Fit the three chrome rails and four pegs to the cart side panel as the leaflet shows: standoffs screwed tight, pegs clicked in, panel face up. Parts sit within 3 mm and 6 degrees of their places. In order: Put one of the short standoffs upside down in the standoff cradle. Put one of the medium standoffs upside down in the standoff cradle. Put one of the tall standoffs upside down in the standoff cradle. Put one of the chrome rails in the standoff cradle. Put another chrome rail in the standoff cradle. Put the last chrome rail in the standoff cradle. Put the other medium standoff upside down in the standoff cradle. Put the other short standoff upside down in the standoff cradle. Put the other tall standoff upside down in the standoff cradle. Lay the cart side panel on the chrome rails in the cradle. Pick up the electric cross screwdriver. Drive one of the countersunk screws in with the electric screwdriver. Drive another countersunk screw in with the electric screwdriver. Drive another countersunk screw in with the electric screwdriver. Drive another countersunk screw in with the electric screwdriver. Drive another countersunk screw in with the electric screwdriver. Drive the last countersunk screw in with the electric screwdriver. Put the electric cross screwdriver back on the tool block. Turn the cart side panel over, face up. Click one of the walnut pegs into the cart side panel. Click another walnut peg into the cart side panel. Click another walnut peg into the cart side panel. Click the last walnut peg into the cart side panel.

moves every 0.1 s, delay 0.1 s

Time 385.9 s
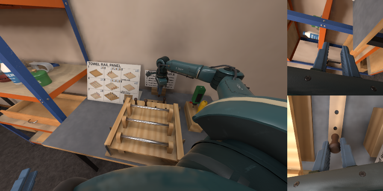C540 R528602383499600500487500599020e583548331 L399607270464501593500600499024e387567164 E465540

R491470462
R489486451
R488499447
R489505452
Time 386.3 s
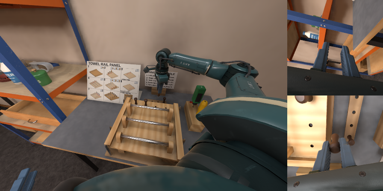C540 R524593364500600500487500599019e589545328 L399607270464501593500600499024e386566164 E465540

R492512467
R496517481
R498513492
hold
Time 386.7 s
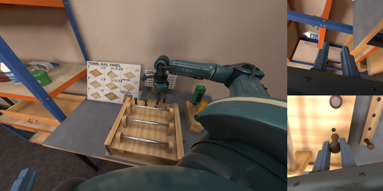C540 R522598355500600500487500599019e591546326 L399607270464501593500600499024e386566163 E465540

R500501500
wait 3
R496503499
R493507499
R495508500
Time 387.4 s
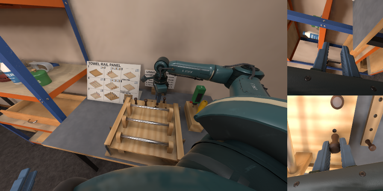C540 R520599355500600500487500599019e590546327 L399607270464501593500600499024e386566164 E465540

R498507500
R500506500
R500506500
R500509500
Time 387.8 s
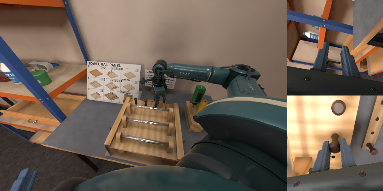C540 R520602355500600500487500599019e589547327 L399607270464501593500600499024e387566164 E465540

R500513500
R500516500
R501518499
hold
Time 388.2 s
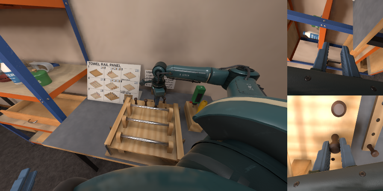C540 R519605355500600500487500599020e589548327 L399607270464501593500600499024e387566164 E465540

hold
hold
R501508500
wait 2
R501503500
R501499500
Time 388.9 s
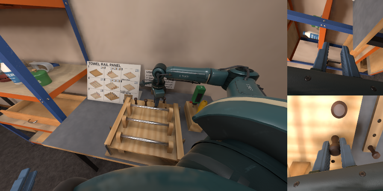C540 R519606355500600500487500599019e589548327 L399607270464501593500600499024e387566164 E465540

R501498500
hold
hold
R500499500500500500517
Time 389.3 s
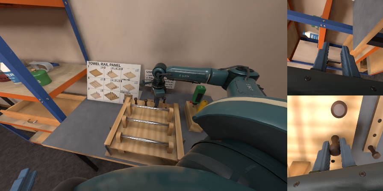C540 R520606355500600500487500599019e589548327 L399606270464501593500600499024e387566163 E465540

hold
R499493500
R499486500
R499482500
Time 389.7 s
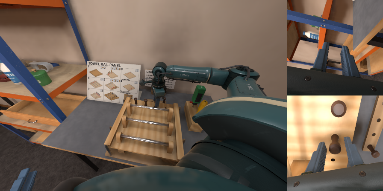C540 R519603355500600500487500599036e589547327 L399607270464501593500600499024e387566163 E465540

R501483502
R507482511
R515481521
R524483533
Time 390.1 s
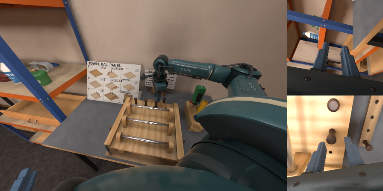C540 R522595359499600500487500599036e590545327 L399607270464501593500600499024e387566164 E465540

R530490541
R530509542
R527527537
R521535529501500499500
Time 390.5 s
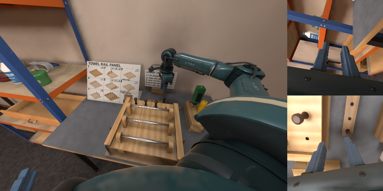C540 R534597376499600499487501599036e591546326 L399607270464501593500600499024e387566164 E465540

R515534521
R509530513e497502502
R506524508e498501501
R502513504
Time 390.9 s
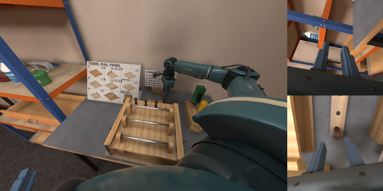C540 R539610383500600500487500599036e589548327 L399607270464501593500600499024e387566164 E465540

hold
hold
hold
R501512500
R501524500
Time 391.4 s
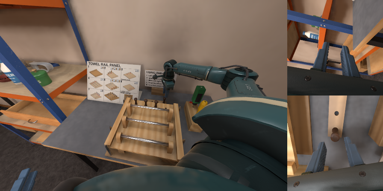C540 R539611383500600500487500599036e589549327 L399607270464501593500600499024e387567164 E465540

R500528499
R500523500
R500514500
R500505500
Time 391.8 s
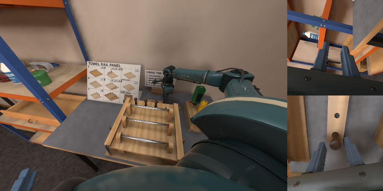C540 R539622383500600500487500599036e588551328 L399607270464501593500600499024e387567164 E465540

hold
R500500499500500500464
hold
hold
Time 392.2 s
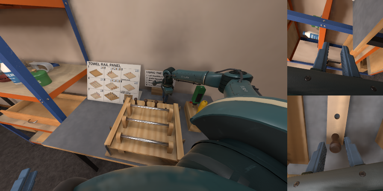C540 R539622383500600500487500599031e588551327 L399607270464501593500600499024e387567164 E465540

hold
hold
hold
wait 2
R500489501
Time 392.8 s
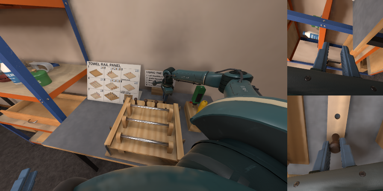C540 R539622383500600500487500599019e588551327 L399607270464501593500600499024e387567164 E465540

R500476501
R500464501
R500457499
R500452496
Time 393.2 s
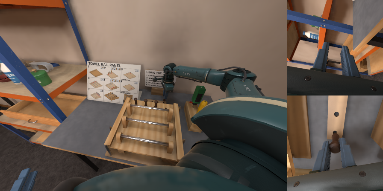C540 R539611383500600500487499599019e590548327 L399607270464501593500600499024e387567164 E465540

R499452490
R498462476
R497475461
R497488451
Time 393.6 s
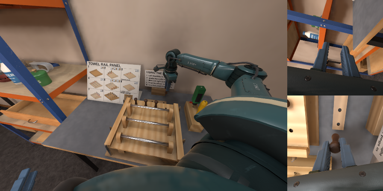C540 R539593375500600501487499599019e595544323 L399607270464501593500600499024e387567164 E465540

R497497449
R497506455
R497512465
R498518479
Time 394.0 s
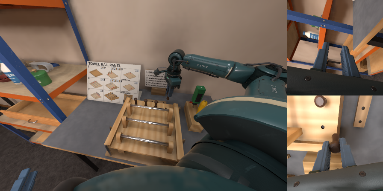C540 R538593356500600501487499599019e602542316 L399607270464501593500600499024e387567164 E465540

R499520490
R500513497
hold
hold
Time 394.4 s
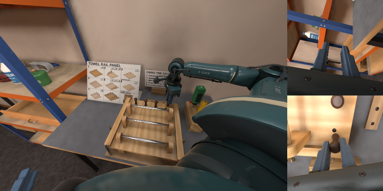C540 R537599352500600500487500599019e603542315 L399607270464501593500600499024e387567164 E465540

R496503499
R493506498
R495507498
R498506499
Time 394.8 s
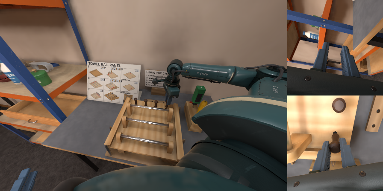C540 R536601351500600500487500599019e602543316 L399607270464501593500600499024e387567164 E465540

R499506500
R500507500
R500509500
R500512500
